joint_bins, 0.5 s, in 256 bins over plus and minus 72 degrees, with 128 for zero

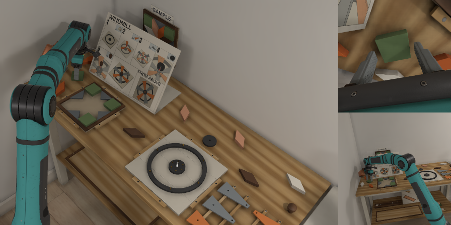R joints -50 27 77 8 77 -99, 588 673 32, -12 8 -99, -55 -83 0, 67. Camera 74 -638 1176, 45 54 -71, 81 -59 7

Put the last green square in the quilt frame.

128 128 128 128 127 128 156
